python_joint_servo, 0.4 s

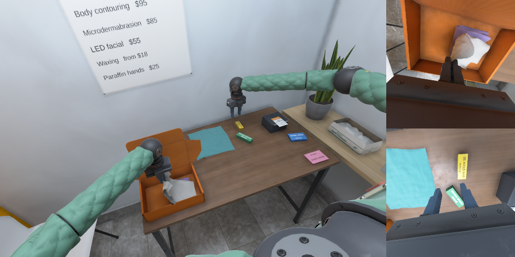R joints 75 33 -88 76 79 -81 41, 924 -194 142, 0 0 -100, 4 -100 0, 42. L joints 59 66 -75 117 72 -83 45, 646 373 150, 0 0 -100, -8 -100 0, 3. Torso joints 812. Base. Camera 100 354 856, 74 -22 -64, -38 -92 -12
right.servo_j([1.315, 0.576, -1.536, 1.318, 1.384, -1.406, 0.718])
right.gripper.move(0.042)
left.servo_j([1.022, 1.159, -1.314, 2.034, 1.255, -1.440, 0.783])
left.gripper.move(0.003)
torso.move(0.812)
base.move(0.000, 0.000, 0.000)

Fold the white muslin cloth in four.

right.servo_j([1.316, 0.576, -1.536, 1.320, 1.385, -1.408, 0.718])
left.servo_j([1.087, 1.133, -1.314, 2.074, 1.304, -1.501, 0.839])
left.gripper.move(0.000)
torso.move(0.810)
